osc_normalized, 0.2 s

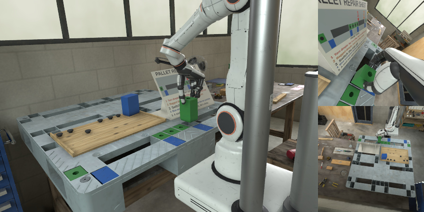R 458 -215 1117, 0 0 -100, 1 -100 0, 54, tips 21 27 177, 34 102 178, 9 102 178, -15 61 79, -31 60 72. Base. Camera -249 589 1396, 73 -62 -28, -66 -75 -6

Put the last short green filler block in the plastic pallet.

[0.000, -0.011, -0.043, 0.000, 0.000, 0.000, 0.43, 0.000, 0.000, 0.000, 0.000, 0.000, 0.000, 0.000, 0.000, 0.000, 0.000, 0.000, 0.000, 0.000, 0.000, 0.000, 0.000, 0.000, 0.000]
